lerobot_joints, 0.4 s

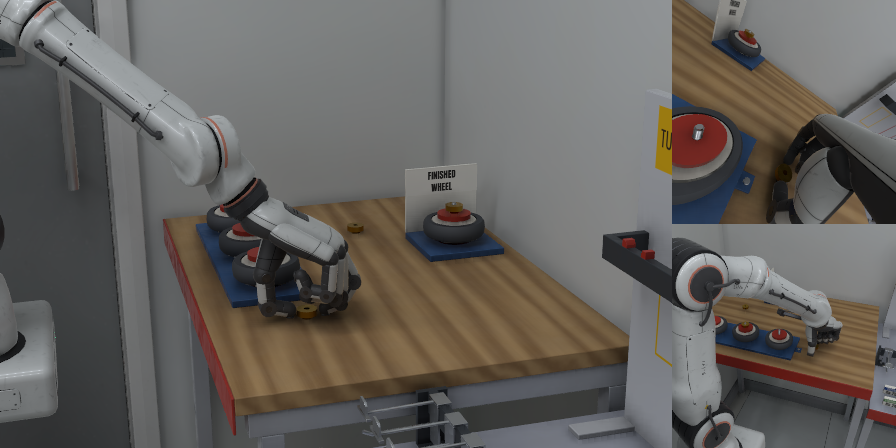R joints 27 0 127 27 24 -54, 542 -179 0, 0 0 -100, 99 -14 0, 16, tips 24 40 155, 25 93 156, 9 61 105, -14 57 94, -31 55 85. Torso joints 383. Base. Camera 220 -1579 590, 24 92 -30, 97 -26 -2
{"j1.pos": 27.5, "j2.pos": 0.2, "j3.pos": 126.8, "j4.pos": 27.3, "j5.pos": 24.3, "j6.pos": -53.8, "grip.pos": 12, "thumb_x.pos": 24.3, "thumb_y.pos": 39.9, "thumb_z.pos": 154.8, "index_x.pos": 24.8, "index_y.pos": 93.2, "index_z.pos": 156.2, "middle_x.pos": 9.3, "middle_y.pos": 61.4, "middle_z.pos": 105.0, "ring_x.pos": -13.8, "ring_y.pos": 56.8, "ring_z.pos": 93.5, "little_x.pos": -30.6, "little_y.pos": 55.3, "little_z.pos": 84.7, "t1.pos": 383.4, "forward.pos": 0.0, "left.pos": 0.0, "turn_left.pos": 0.0}

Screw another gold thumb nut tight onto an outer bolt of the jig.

{"j1.pos": 27.5, "j2.pos": 0.2, "j3.pos": 126.8, "j4.pos": 27.3, "j5.pos": 24.3, "j6.pos": -53.8, "grip.pos": 7, "thumb_x.pos": 24.4, "thumb_y.pos": 43.5, "thumb_z.pos": 154.8, "index_x.pos": 25.5, "index_y.pos": 85.8, "index_z.pos": 156.3, "middle_x.pos": 9.3, "middle_y.pos": 61.9, "middle_z.pos": 104.9, "ring_x.pos": -13.9, "ring_y.pos": 56.8, "ring_z.pos": 93.5, "little_x.pos": -30.2, "little_y.pos": 56.0, "little_z.pos": 84.2, "t1.pos": 383.4, "forward.pos": 0.1, "left.pos": 0.1, "turn_left.pos": 0.0}
